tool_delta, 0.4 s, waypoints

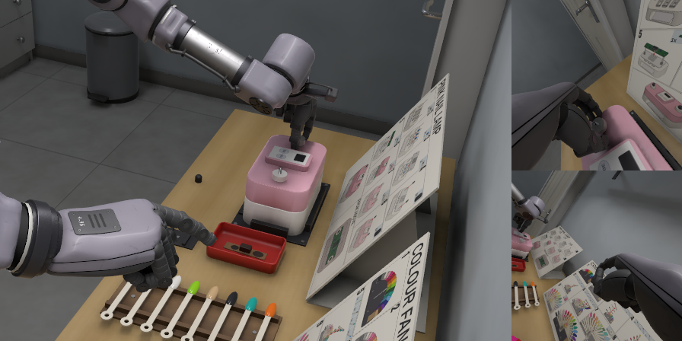R -52 467 526, 44 88 20, 79 -48 37, 0, tips 32 78 95, 26 110 122, 5 41 64, -11 37 59, -27 36 54. L 146 644 1157, 1 100 -1, -32 -1 -95, 35, tips 15 -22 124, 23 -72 126, 5 -71 125, -11 -40 66, -27 -37 59. Base. Camera 759, 5 53 85, 100 -10 0

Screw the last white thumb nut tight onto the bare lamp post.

R500500500500500500500t500501500i500500500m500500500r500500500l500500500 L502499500502499402501t500501500i501499500m500499500r500500500l500500500 B500500500
